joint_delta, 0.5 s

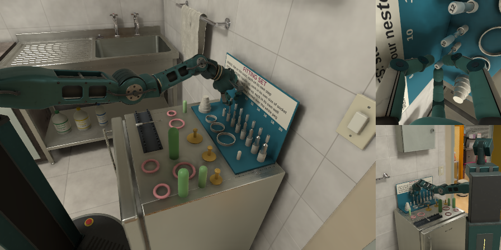R joints -51 66 34 -35 -41 -127, 594 553 129, 33 36 -87, -88 -21 -42, 16, tips 0 -16 152, 14 8 152, -14 8 152. Torso joints 613. Base. Camera 600 -256 588, -19 77 -61, 97 25 2

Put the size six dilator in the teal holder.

R496455652551415420504t500498500i501501500m499500500 B500500500
